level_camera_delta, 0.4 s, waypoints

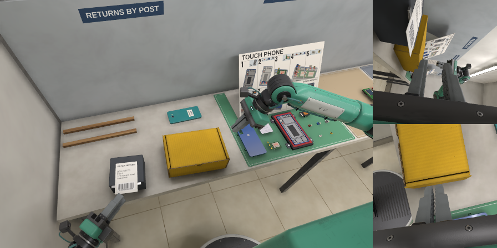R 204 649 464, -49 87 -10, -18 1 98, 3. L -180 701 216, 52 2 85, 0 -100 3, 22. Base. Camera 1642, 3 81 59, 100 -4 0

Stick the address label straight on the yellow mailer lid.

R500500500500500500503 L499542510500501500500 B500500500
